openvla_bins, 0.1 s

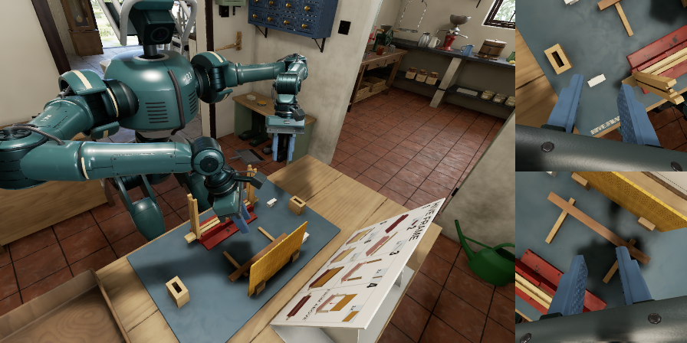R -31 123 619, 33 74 59, 0 63 -78, 30. L 75 -46 777, -5 96 29, -99 -2 -10, 35. Base. Camera 648, 7 -80 -60

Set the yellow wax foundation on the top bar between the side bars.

137 130 127 129 117 118 71 130 130 132 127 138 136 82 128 128 128
